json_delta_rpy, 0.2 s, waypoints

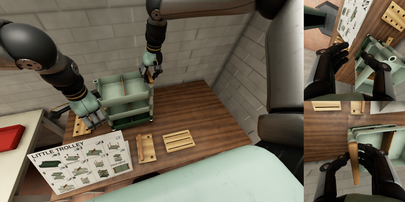R 573 -142 433, 1 12 -99, 1 99 12, 15, tips 0 -18 144, 23 14 146, 0 15 146, -23 15 146. L 414 125 419, 0 0 -100, 94 34 0, 30, tips 0 25 145, 23 -23 146, 0 -23 146, -23 -23 147. Base. Camera 128 -21 831, 59 -17 -79, -28 -96 0

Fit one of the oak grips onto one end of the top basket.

{"right": {"position": {"x": 0.6, "y": 0.2, "z": -5.0}, "grip": 0.00, "thumb": {"thumb_x": 0.0, "thumb_y": 39.0, "thumb_z": -25.5}, "index": {"index_x": 0.0, "index_y": -23.0, "index_z": -10.9}, "middle": {"middle_x": 0.0, "middle_y": -24.0, "middle_z": -11.0}, "ring": {"ring_x": 0.0, "ring_y": -25.0, "ring_z": -12.0}}, "left": {"position": {"x": 0.3, "y": 0.3, "z": -0.1}, "thumb": {"thumb_x": 0.0, "thumb_y": -0.1, "thumb_z": -0.1}, "index": {"index_x": 0.0, "index_y": -0.1, "index_z": -0.1}, "middle": {"middle_x": 0.0, "middle_y": -0.1, "middle_z": -0.1}, "ring": {"ring_x": 0.0, "ring_y": -0.1, "ring_z": -0.1}}, "base": {"forward": 0.0, "left": -0.1, "turn_left": 0.0}}
